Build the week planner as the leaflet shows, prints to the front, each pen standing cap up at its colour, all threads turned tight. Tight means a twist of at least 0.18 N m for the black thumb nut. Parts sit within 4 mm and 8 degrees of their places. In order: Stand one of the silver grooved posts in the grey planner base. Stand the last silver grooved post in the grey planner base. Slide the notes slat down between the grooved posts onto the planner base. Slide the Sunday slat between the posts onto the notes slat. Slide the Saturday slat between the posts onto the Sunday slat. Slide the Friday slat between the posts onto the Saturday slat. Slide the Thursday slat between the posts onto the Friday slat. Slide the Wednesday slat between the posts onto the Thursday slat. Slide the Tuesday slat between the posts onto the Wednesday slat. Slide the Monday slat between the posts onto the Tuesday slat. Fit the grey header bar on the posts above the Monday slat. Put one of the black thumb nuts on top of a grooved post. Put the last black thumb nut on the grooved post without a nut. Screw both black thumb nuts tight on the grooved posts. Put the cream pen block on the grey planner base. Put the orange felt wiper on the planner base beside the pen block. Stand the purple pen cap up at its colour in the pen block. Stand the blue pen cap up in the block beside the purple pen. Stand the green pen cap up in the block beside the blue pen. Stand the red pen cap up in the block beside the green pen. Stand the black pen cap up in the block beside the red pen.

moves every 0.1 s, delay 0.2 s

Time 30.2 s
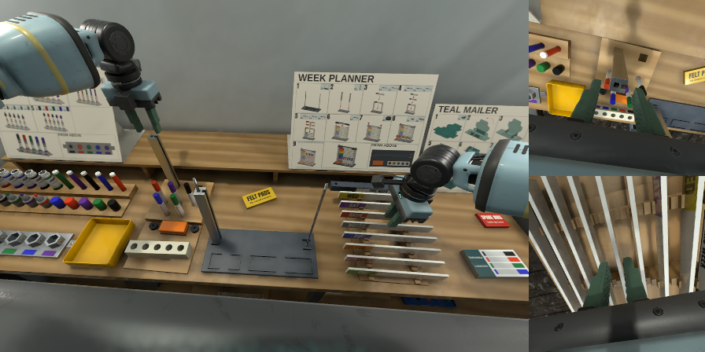C548 R588636329500600500507500600019e629550272 L419594373499600499600500492042e393537302 E504548

hold
L501501500
L502506500
L502513500
L502518500
L501519500501500500500
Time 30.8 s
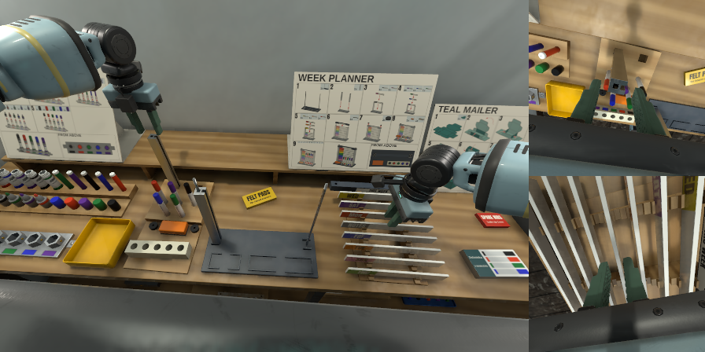C548 R588636329500600500507500600019e629550272 L419596373499600499600501492042e393538302 E504548

L500517500
L500512500
L500506500
hold
L500500500500500500460
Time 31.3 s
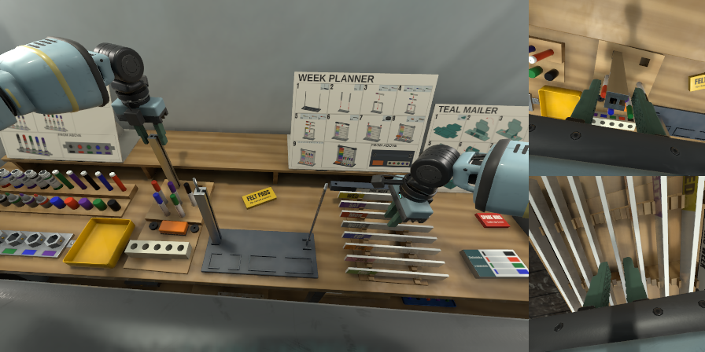C548 R588636329500600500507500600019e629550272 L420605373499600500600501492042e393542302 E504548

L500500500500500500460
L500500500500500500465
hold
hold
hold
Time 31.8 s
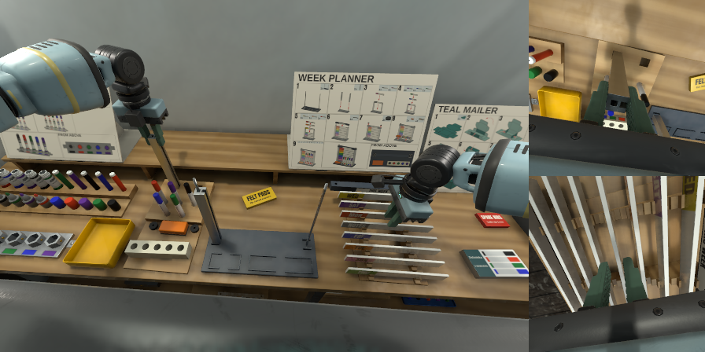C548 R588636329500600500507500600019e629550272 L420605373499600500600501492024e393542302 E504548

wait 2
L500491500
L500481500e500489499
L500472500e501484499
L500466499
L501454499500501500500
L503443498500503500500
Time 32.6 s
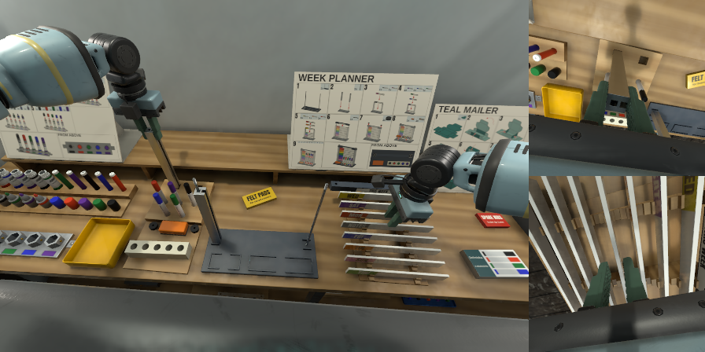C548 R588636329500600500507500600019e629550272 L419596373499600500600501492024e393536301 E504548

L509439493500508500500e506472497
L515441487500514500500e505471495
L524448479500522501500
L533457472500529500500
R500500500 L540467466499536500500
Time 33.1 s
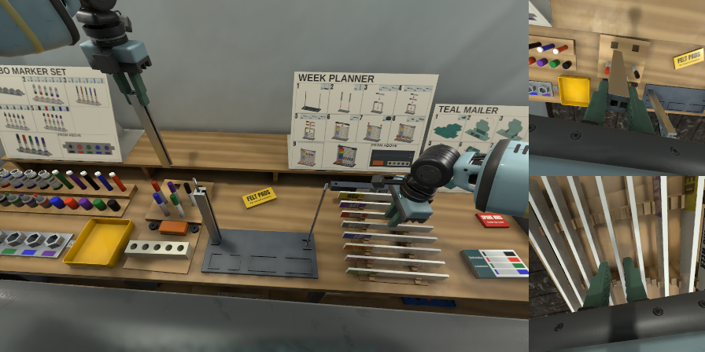C548 R588636329500600500507500600019e629550272 L424565369499600500597501476024e395522299 E504548

L543475462499540500500e501487495
L546480461500542500500e503488496
L546481461500542500500e507489499
L547482461499542500500e512490502
L548482463499542499500e518484502
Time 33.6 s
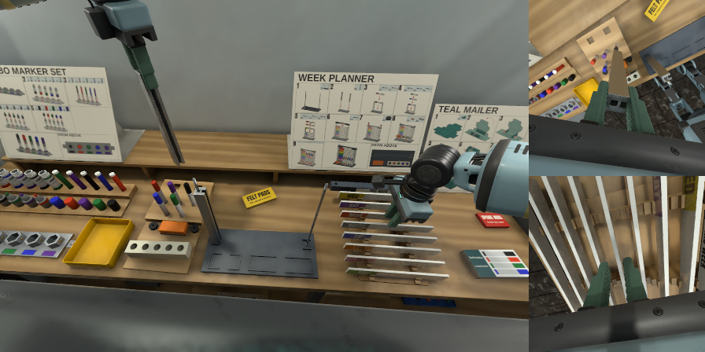C548 R588636329500600500507500600019e629550272 L447549350499600501557502418024e397515297 E504548

L549480466499543499500e523478500
L550481469499543500500
L552482473500542500500e535485506
L553482476500542499500e539480502
L554481480500542500500e544483502
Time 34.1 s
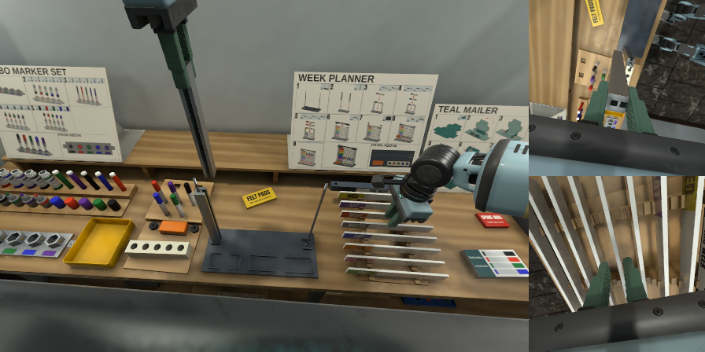C548 R588636329500600500507500600019e629550272 L473539331500600501480501402024e411506299 E504548

L555481483500542500500e550485501
L557481487500542500500e554487498
L558480489500542499500e558492497
L557483493500540500500e561502497
L554484496500537500500e562504492
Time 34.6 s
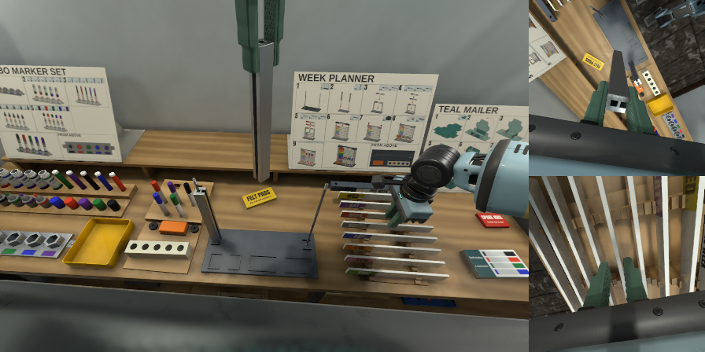C548 R588636329500600500507500600019e629550272 L504528322500600500416500446024e439498298 E504548

L544489497501531499500e552502490
L532498498501523499500
L519507500501514500500
L510516500500508500500e505503500
L504518501e495501502
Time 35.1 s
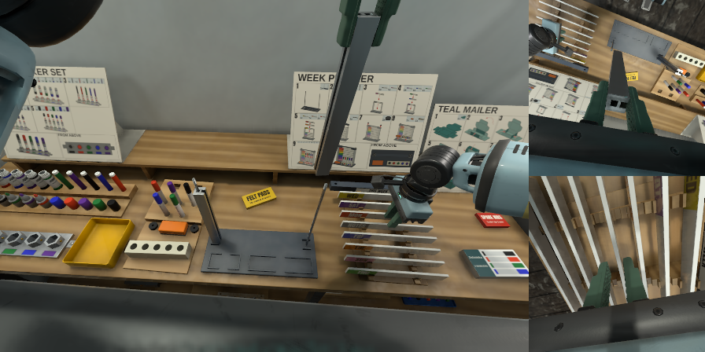C548 R588636329500600500507500600019e628550272 L527523320501600500400501501024e463501295 E504548

L500513500e493499502
L499507500500500500500
hold
hold
hold
